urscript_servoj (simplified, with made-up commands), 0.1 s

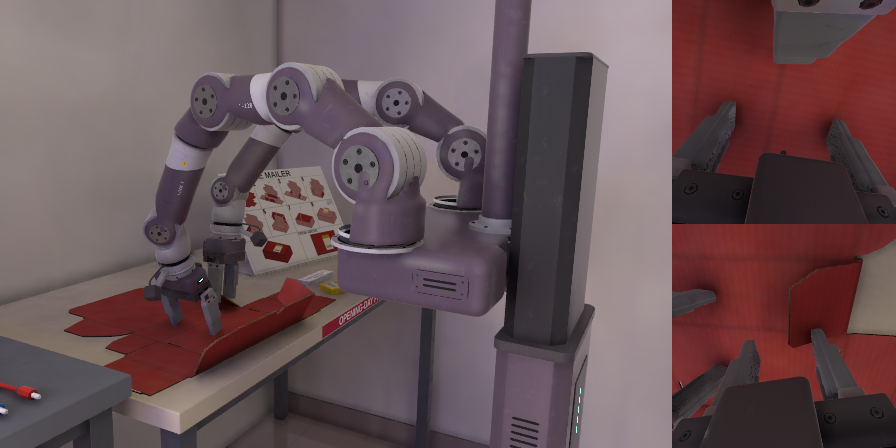R joints -18 55 20 68 13 35 -3, 521 -14 49, 0 13 -99, 18 -97 -13, 54. L joints -4 55 26 71 38 33 -119, 509 81 19, 0 -34 -94, -100 -1 0, 94. Torso joints 723. Base. Camera -293 926 435, 49 -85 -18, -87 -50 2
right: servoj([-0.3059, 0.9579, 0.3533, 1.1834, 0.2196, 0.6160, -0.0562])
right: rq_move(108)
left: servoj([-0.0737, 0.9519, 0.4540, 1.2402, 0.6693, 0.5724, -2.0717])
left: rq_move(1)
set_torso([0.723])
set_base([0.000, 0.000, 0.0000])

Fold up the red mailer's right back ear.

right: servoj([-0.3326, 0.8846, 0.4048, 1.2502, 0.2270, 0.5695, -0.3429])
right: rq_move(95)
left: servoj([-0.0744, 0.9797, 0.4571, 1.2204, 0.6769, 0.5727, -2.0891])
left: rq_move(0)
set_torso([0.722])
set_base([0.000, 0.000, 0.0002])
